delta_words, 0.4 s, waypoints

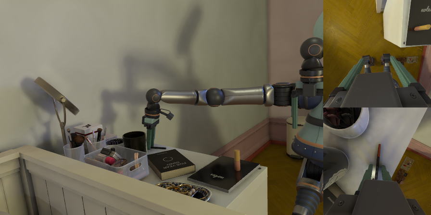R -89 426 1202, -16 98 7, 37 0 93, 26. L 429 272 821, 0 100 0, -76 0 65, 80. Camera 440, -2 21 98, 100 9 0

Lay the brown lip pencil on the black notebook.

R left 1 close 5 L right 0
